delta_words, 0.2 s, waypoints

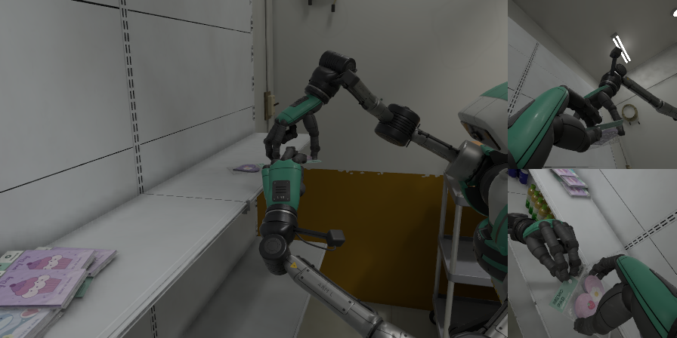R 86 203 900, 0 100 -1, -97 0 -26, 73, tips 15 3 125, 24 90 125, 6 92 125, -10 42 57, -22 41 52. L 90 209 842, 29 -5 95, 12 99 2, 5, tips 14 -36 124, 24 -56 126, 6 -58 125, -10 -43 56, -22 -42 51. Camera 1426, -1 25 97, 100 3 0

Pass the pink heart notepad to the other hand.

R left 20 away 50 close 14t501512501i499493500m500494500r500500499l500500500 L near 60 open 41t501520500i500478500m500481500r500504507l501502506
